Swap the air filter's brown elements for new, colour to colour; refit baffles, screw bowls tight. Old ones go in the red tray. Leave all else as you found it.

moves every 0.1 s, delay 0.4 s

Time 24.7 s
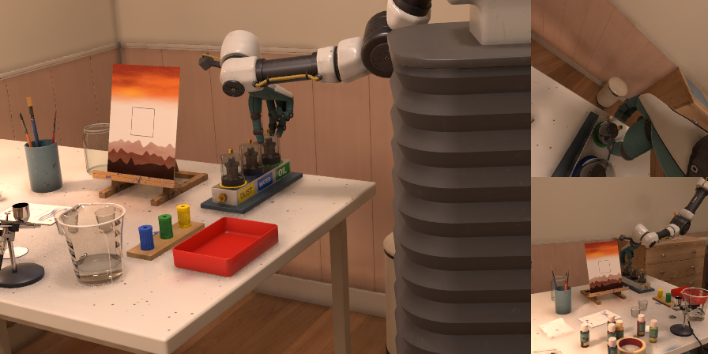C517 R494619710500600500547500588042t515518625i524575625m506575625r490540566l479539559e554565651

R500498499500444501500l501501498
R500498499500451501500r500500497l500500498
R500498499499457501500
R500498498499462500500t500520496r500501497l500500498
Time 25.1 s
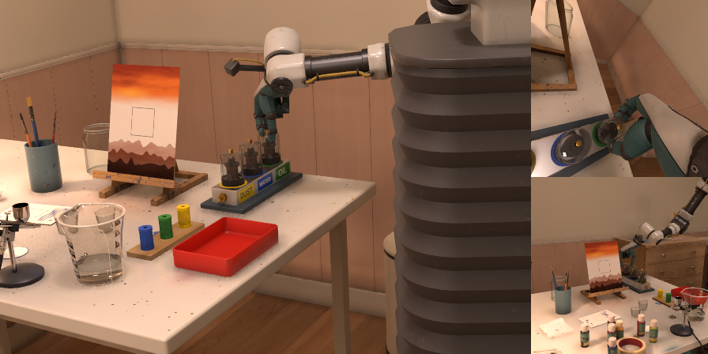C517 R494619710501600500457500590040t516520624i524574625m506574625r490540562l479540556e583563663

R500498499500465500500
R501498499500467500500
R501498499500469500500r499501499l500501499
R501498499499468500500
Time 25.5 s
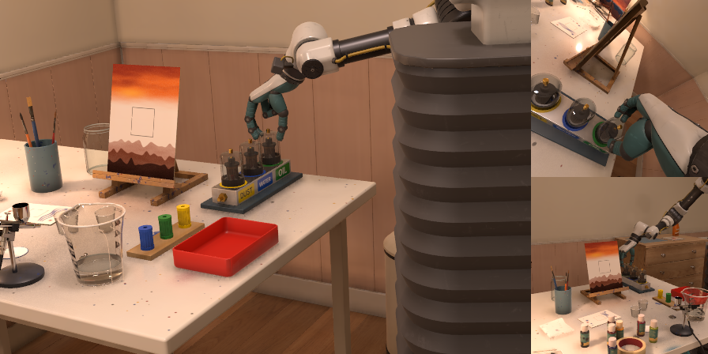C517 R494619710500600500412500548040t516520624i524574625m506574625r490540559l479540554e590554672

R501498499499468500500
R501498499500467500500r500501499l500501499
R501498499500466500500
R500498499500465500500
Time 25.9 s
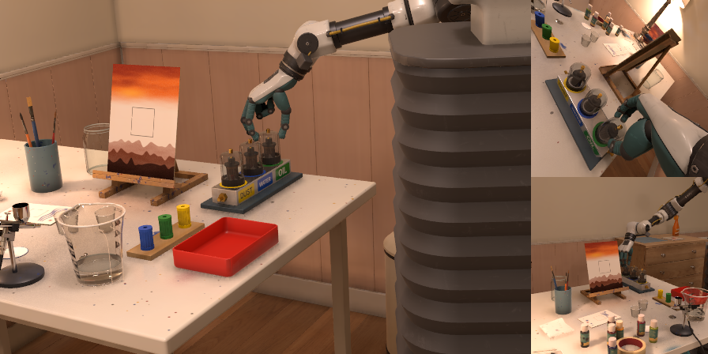C517 R494619710500600501400500500040t515520624i524574625m506574625r490541557l479541552e588546680

R500498499500464500500
R501498499501465500500
R501498498500476499500
R501498498500491499500
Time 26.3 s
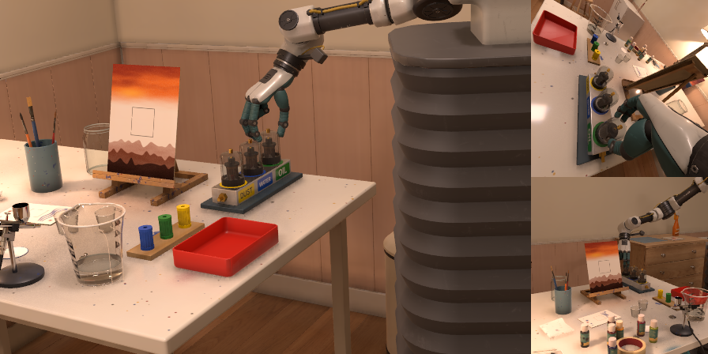C517 R494619710500600500411500454039t515520624i524574625m506574625r490543556l478542551e577545681

hold
hold
Rt500511498i499494499m500494499
R501498498500502500500t500501500i500499500m500499500
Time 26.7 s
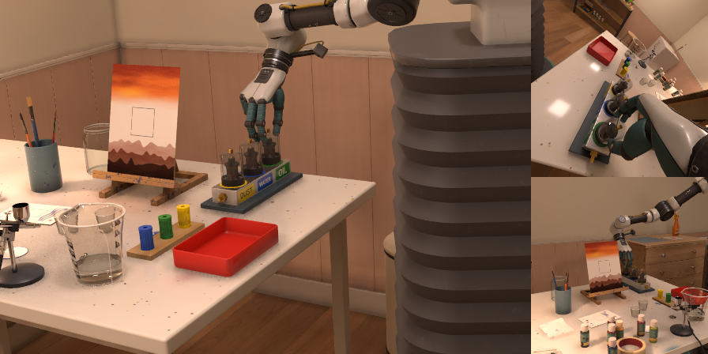C517 R494619710500600499442499419039t515519624i524574625m506574625r490543556l478542551e556544677

R501498498500507500500t500498500i500502500m500502500
R501498499501512500500t500497500i500504500m500504500
R502498500501524500500i500504500
R501498499501536500500t501498500
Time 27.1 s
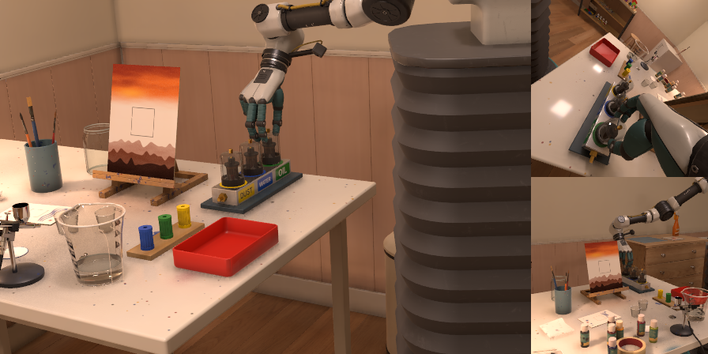C517 R494619710500600500442500419040t515519624i524574625m506574625r490543556l478542551e556545677

R502498498500540501500r500499502l500499501
R501498498500536501500l500499502
R500498498500533501500r500499504l500499502
R499498498500532501500r500500503
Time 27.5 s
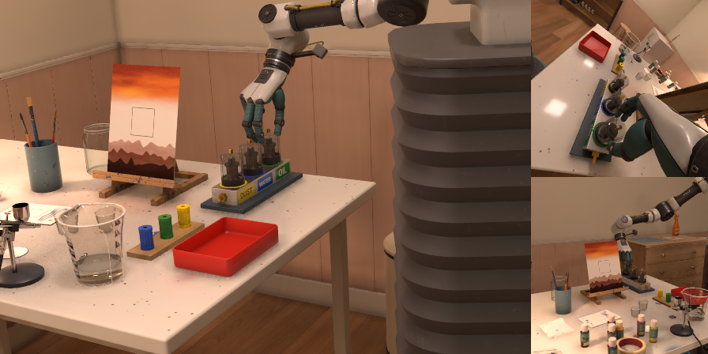C517 R494619711501600501422501437047t515516624i524578625m506578625r490543556l478542551e572546680

R499498498500532500500r500500503l500500502
R500498498500532500500l500500503
R500498498500532501500r500500502l501498505
R500499499500533501500r500500502l501498503
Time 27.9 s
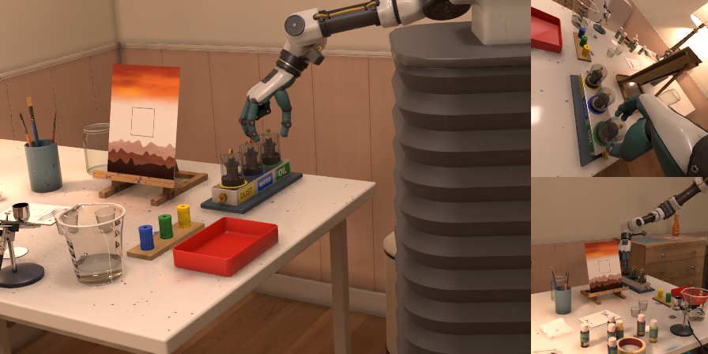C517 R494619710500600500401500485049t515515624i524579625m506578625r490541559l478541553e586545681

R499499499500537500500r500500502l501499503
R499499499500540500500r500500502
R499499500501545500500
R499499500501552499500r500499501
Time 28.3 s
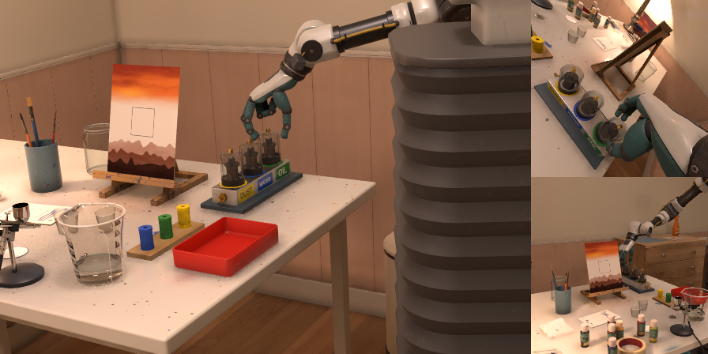C517 R494619710500600500403500525049t515515624i524579625m506578625r490541562l478540556e590549677

R499498499500555499500r500499501
R499498499500556500500r500499501
R500499499500555499500r500500501
R500499499500555499500r500500501
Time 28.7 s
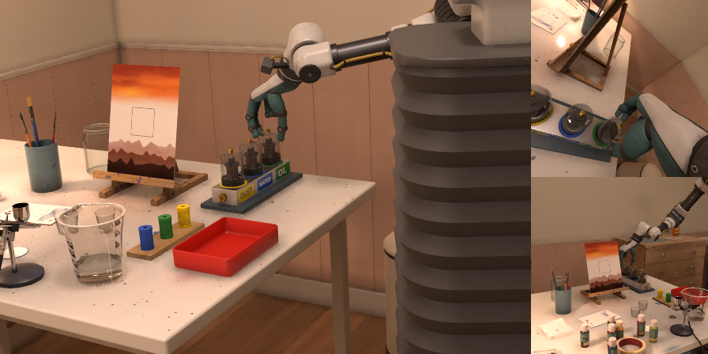C517 R494619710499600500434500575049t515515624i524579625m506578625r490541564l479539559e587560666

R500499499500556499500
R500498499500555499500
R500497498500539499500
R501497498500517499500
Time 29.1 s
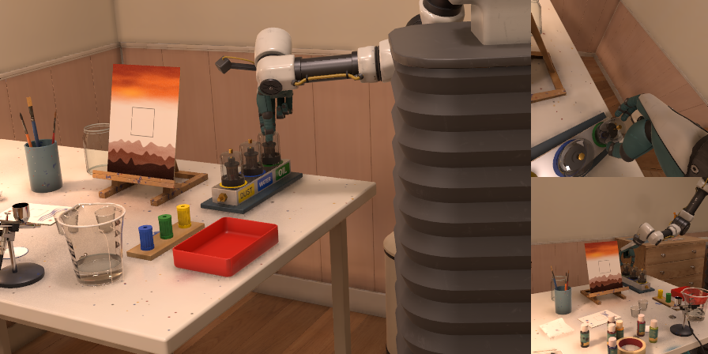C517 R494619710499600499508501600049t515515624i524579625m506578625r490540565l479539559e567567654

hold
hold
R501498500500498500500t500503500i500498500m500497500
R500499500500493500500t500505500i500495500m500495500
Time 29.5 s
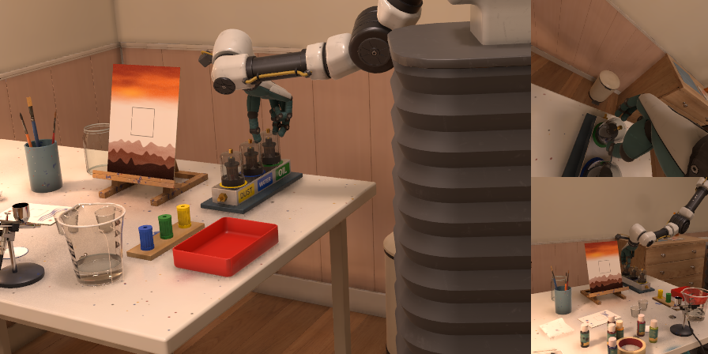C517 R493619710499600500574500567049t515515624i524579625m506578625r490540566l479539559e544561650

R500499499500474500500t500505500m500495500
R501498499500455500500t499500500i500495500m500495500
R502498499500446500500t500504499i499498500m501497499
R501498499500444500500t500512498i499495499m500495498r500500498l500500498
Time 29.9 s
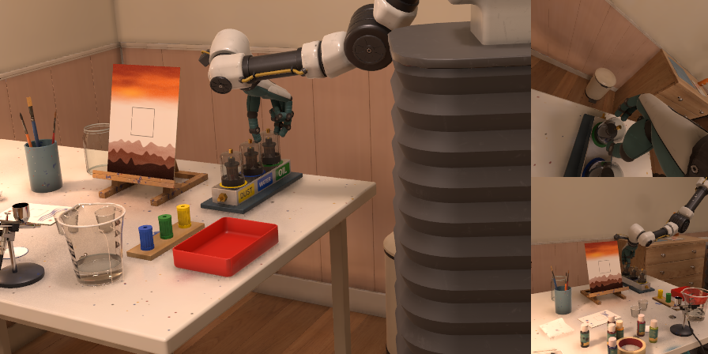C517 R494619710500600500574500567048t515515625i524578625m506578625r490540566l479539559e544561650

R500498499500443500500t501520496i499492498m500492497r500500497
R500498499500444501500t500521495i499491498r500500497l501500497
R500497499500443501500t500521495i499490498m500490497r500500497
R500497499500445501500r500500497l501501498
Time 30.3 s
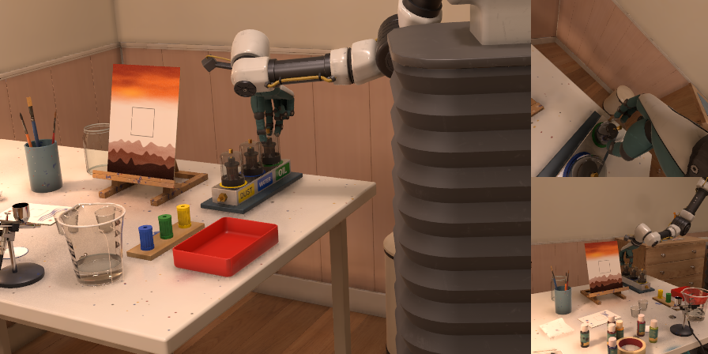C517 R494619710500600500528500596042t516517625i524574626m506574626r490540566l479539559e561567652

R500497499499451501500t500519496i499489498r500500497l500501498
R500497499499459500500r500500497l500500498
R500497498500463500500l500500498
R500497499500465500500r500501497l500501498
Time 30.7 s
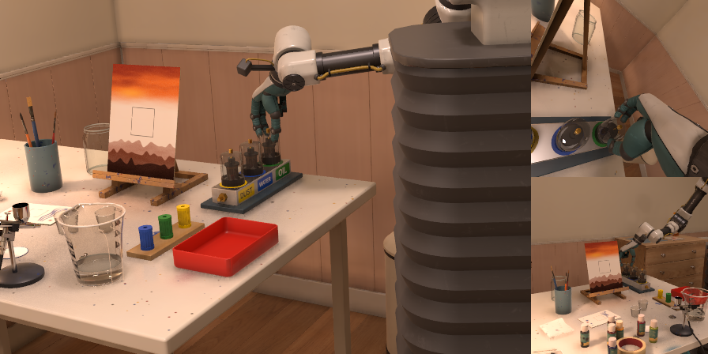C517 R494619710501600500447500585039t516520624i524575625m506574625r490540562l479539556e583563663

R501498499499468500500
R501498499499469500500
R501498499499469500500t502519496r499501499l500501499
R501498499499467500500
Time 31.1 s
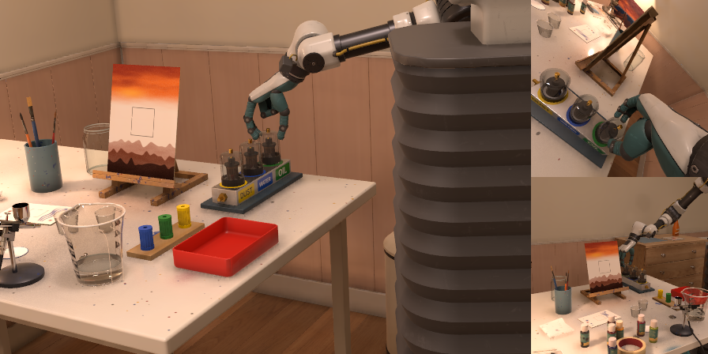C517 R494619710501600501406500535039t515520624i524574625m506574625r490540559l479540554e590551675

R501498499500467500500
R501497499500466500500r500501499l500500499
R501497499500465499500t502513498i499492499m500492498
R500498499500463499500r500501499
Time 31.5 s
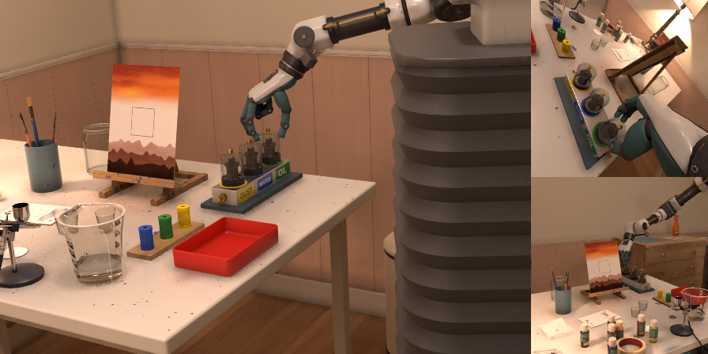C517 R494619710500600500401500483039t515520624i524574625m506574625r490542557l478542552e583545681

R501497499500465500500
R501497497500477500500t500514497
hold
Rm501493498
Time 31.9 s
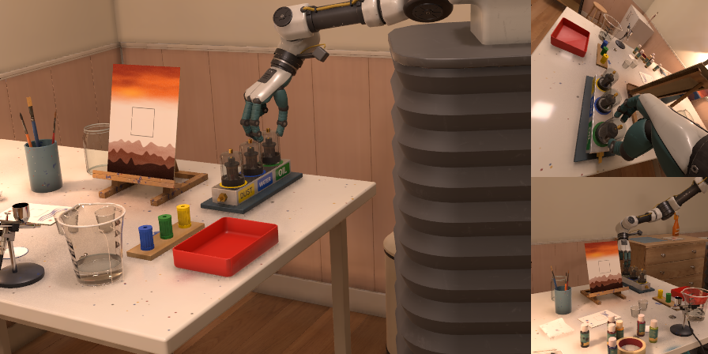C517 R494619710500600500418500443040t515520624i524574625m506574625r490542556l478542551e572545680

Ri499493499
Rt500511498i499495499m500495499
Rt501504500i500498500m500498500
R502497499500502500500t501499500i500501500m499501500
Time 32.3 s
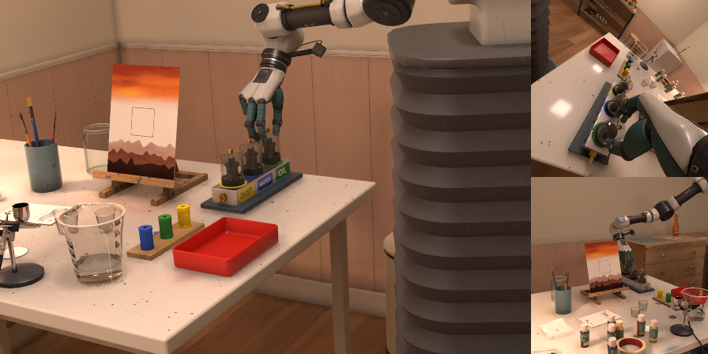C517 R493619710500600500442500419040t516519624i524574625m505573625r490543556l478542551e557545677

R502498499500506500500t501497500i500503500m500503500
R502498499500512500500t500497500i500504500m500503500
R501498499501524500500
R501498499501536500500t500499500m500502500r500499502l500499502
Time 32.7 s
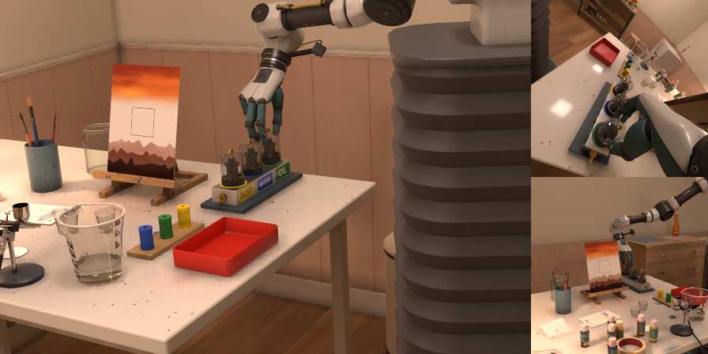C517 R493619710500600500441500419042t515517624i524574626m506574626r490543556l478542551e557545678

R502498498500540501500r500499503l500499503
R501497498500537501500r500499503
R500498498500533501500i499500500m501500500r500499506l501498503
R499498498500532500500l501498503
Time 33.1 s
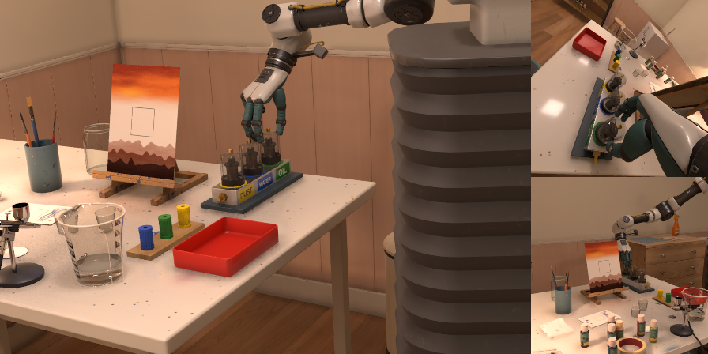C517 R494619711501600501418501443048t516515624i524578626m506577625r490542556l478542551e572546680

R500499498500532500500r500499504l501499503
R500499498500531501500t499500500r500500502
R500499498500531501500r500500502l500500502
R499498499500534500500
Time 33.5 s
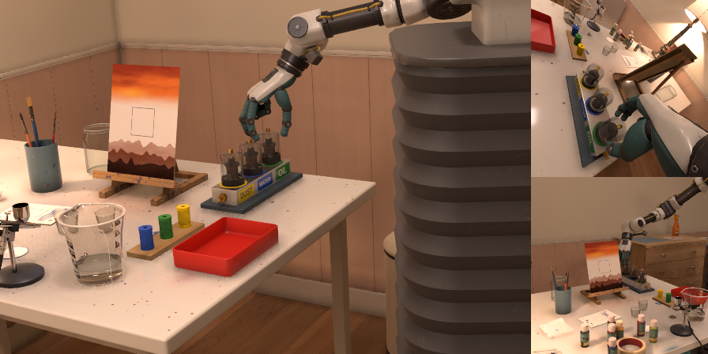C517 R494619710500600500401501485048t516515624i524578626m506578625r490541561l478540555e584544682

R499498499500537500500l500500502
R499498500501540500500
R500499500501546500500
R500499500500552500500
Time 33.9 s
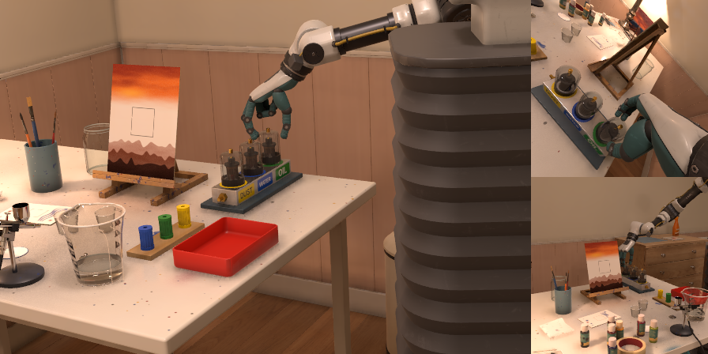C517 R494619710500600500405500531048t515515624i523578626m507578626r490541565l478539558e590549677

R499499499500554500500r500500501
R499499499500556499500
R499499499500556499500
R499498499500556499500
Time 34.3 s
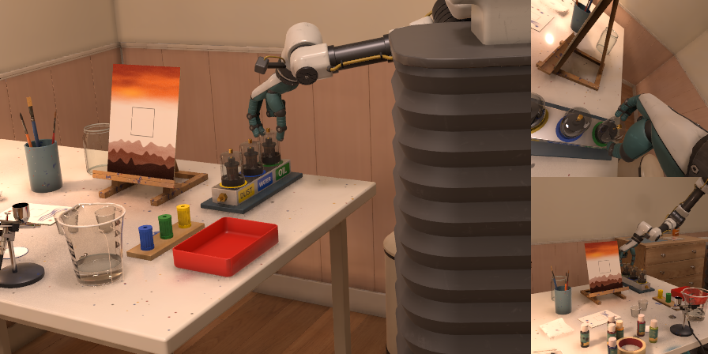C517 R494619710499600499450500586048t515515624i523578626m507578626r490541565l478539559e584562663

R500498499500555498500
R500498499500555498500
R500498498500540499500
R501498498500518499500
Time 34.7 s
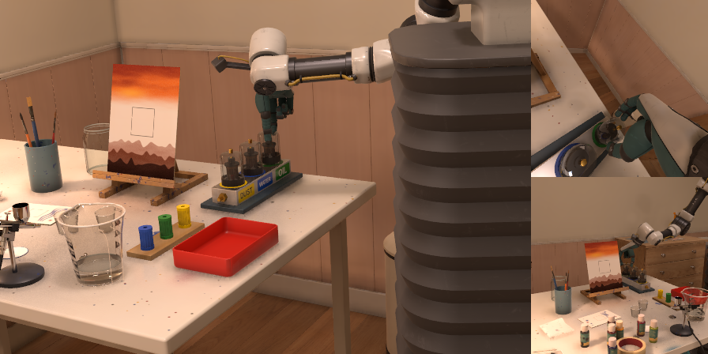C517 R494619710498600500518501598048t515515624i523578626m507578626r490540566l478539559e567567654

hold
hold
R501497499500497500500t500503500i500497500m500497500
R500498499500492500500t500505500i500495500m500495500
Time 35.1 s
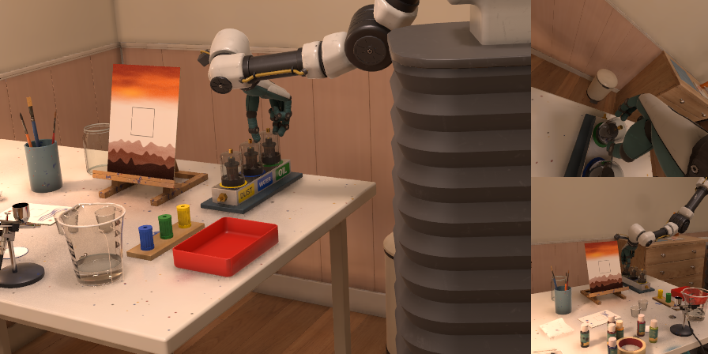C517 R493619710500600500575500566048t515515624i523578626m507578626r490541566l478539559e543560650

R500499500500474500500t500505500i500495500m500495500
R501499500500455500500t501500500i500499500m500499500
R502498499500445501500t500507499i500496499m500496499r500500499
R502498499500443501500t500515497i500493498m500493497r500500497l501500497
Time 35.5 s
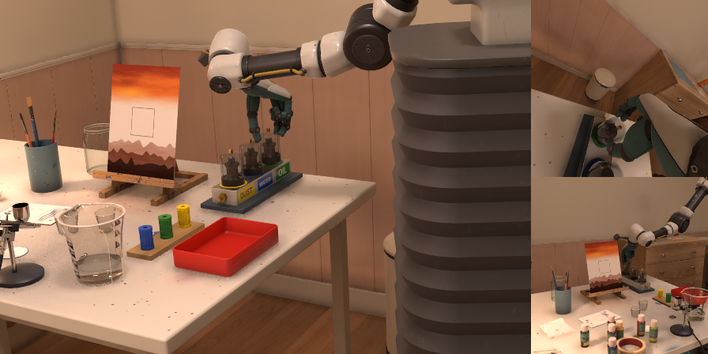C517 R494618710500600500573500568046t515516624i523577626m507576625r490541566l478539559e543560650

R501497499500444500500t500521496i499491498m500491497
R500497499500444500500r500500497
R500497499500443501500t499520496i499490499m500490498r500500497l501501498
R500497499500445501500l501501498
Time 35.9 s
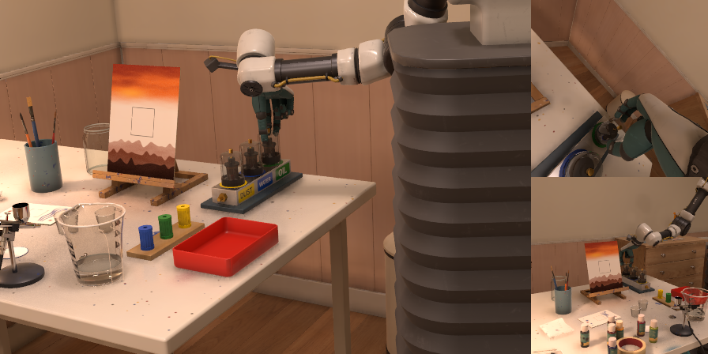C517 R494619710500600500517500599042t516518624i524574625m506574625r490541565l478539559e561567652

R500497499500452501500i499489498r500500497l500501498
R500498499499459500500
R500498499499462500500m499489497r500501497l500500498
R500498499499465500500
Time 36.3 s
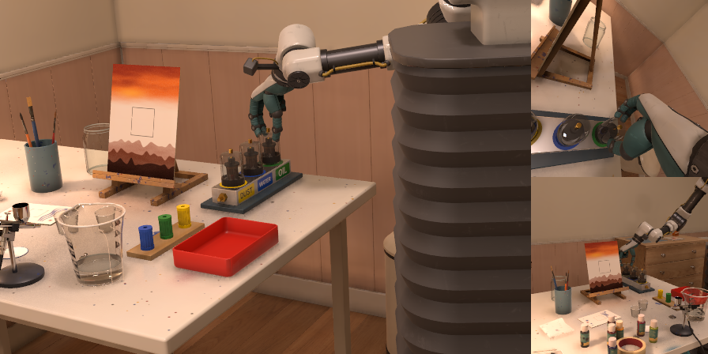C517 R494619710501600500438500579040t516520624i524575625m507574625r490540562l479540555e583562663

R501498499499467500500t502519496r500501498l500501498
R501498500500469500500
R501498500500469500500r500501498
R501498499500468500500
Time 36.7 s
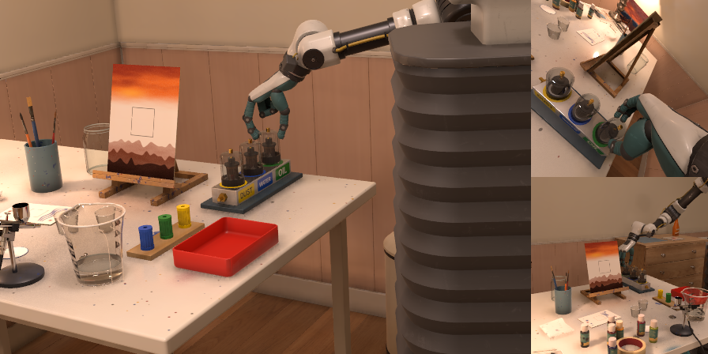C517 R494619710500600500404500529039t514520624i524574625m506574626r490541558l479540553e590551675

R501498499500467500500
R501498499500466499500
R500498499500464499500
R500498500500463500500
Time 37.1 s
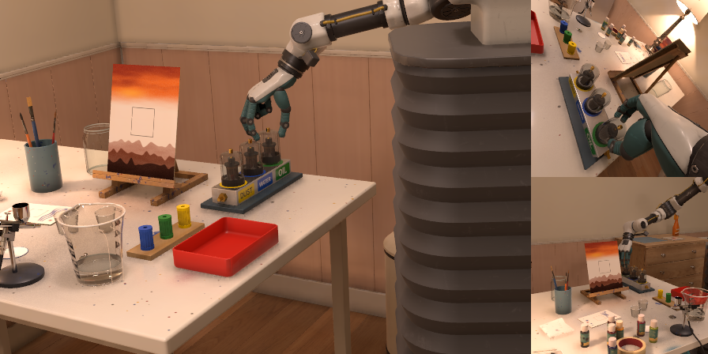C517 R494619710500600500401500483039t515520624i524574625m506574626r490542556l478541552e586545681

R501497499500465500500
R501497498500477500500
hold
hold
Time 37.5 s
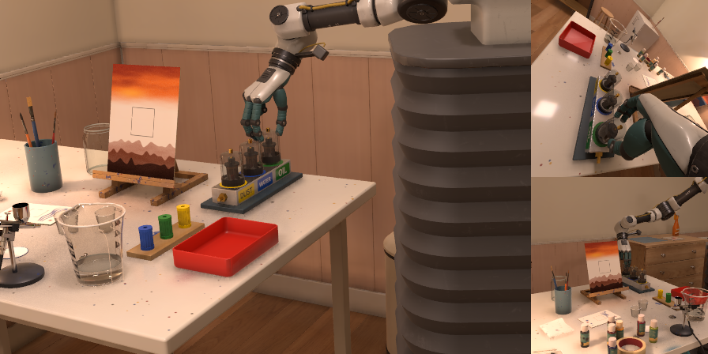C517 R494619710500600500422500437039t515520624i524574625m506574626r490542556l478541551e572545680

hold
hold
hold
R501497498
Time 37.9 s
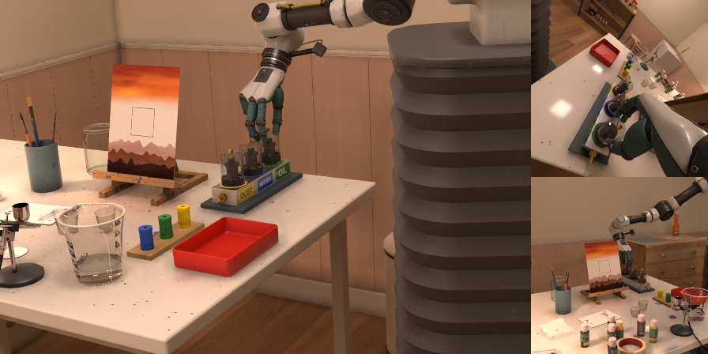C517 R494619710500600500442499418039t516520624i524574625m506574625r490542556l478541551e557545678

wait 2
R501497498500501500500t500510498i499495499m501495498
R501497498500502500500t500500499i500499500m500499500
R501497498500506500500t500498500i500502500m500502500
R502497499501512500500t500497500i500505500m499504500
R502497499501525500500m500504500
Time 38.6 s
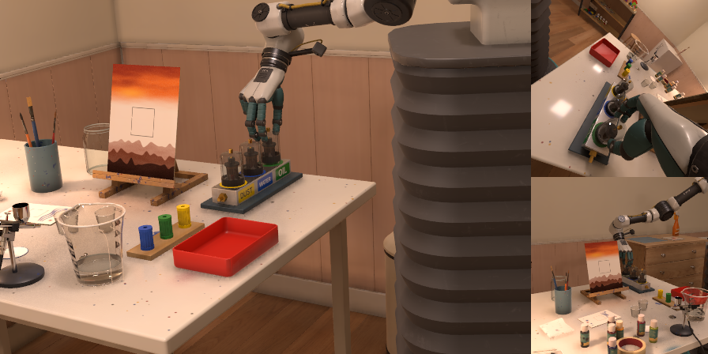C517 R494618710500600500442500419039t515519624i524574625m506574625r490542556l478541551e557545678

R502498499500536500500i500502500
R502498498500539500500r500500503l500499502
R501498498500536501500r500499504l500498506
R500498498500533501500r500498507
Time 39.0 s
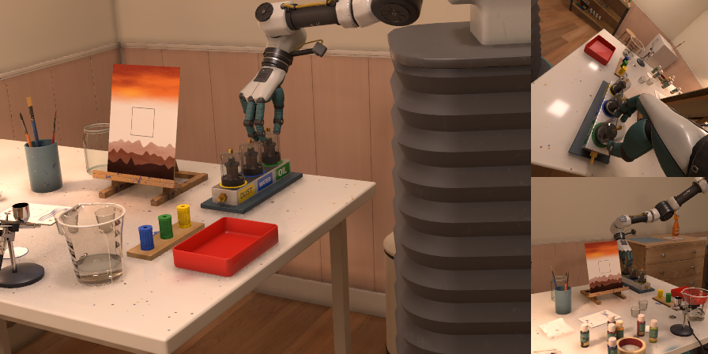C517 R493618710500600501431501428046t515516624i524577625m505577626r490542556l478541551e567545680

R499499498500532500500l500500502
R499499498500532500500r500499504l501500502
R500499498500531501500
R500498498500532501500r500500502l501499502
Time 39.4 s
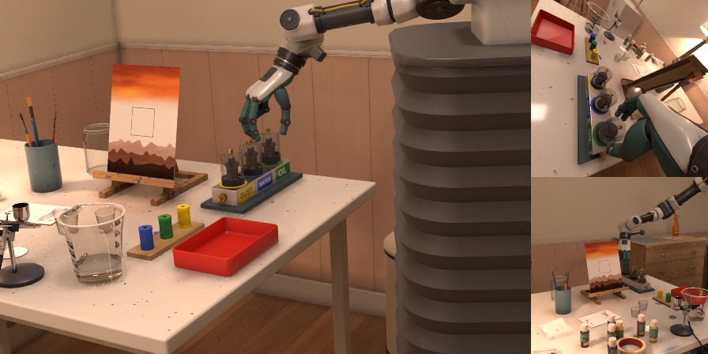C517 R494618710501600500405501468048t515515624i524578625m506578626r490542559l478540554e581544682

R500498499500534500500l500500502
R500499499500537500500
R499499499500540500500
R499499500501545500500
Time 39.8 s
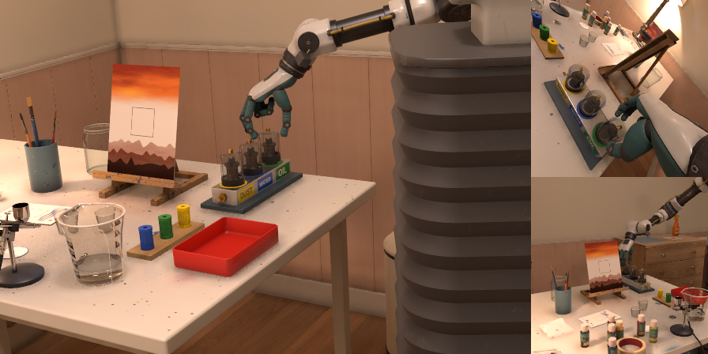C517 R494618710500600500402500519048t515515624i524578625m506579626r490540565l479539558e590549677

R499499500501551500500
R499499499500555499500
R500499499500555499500
R500499499500556499500
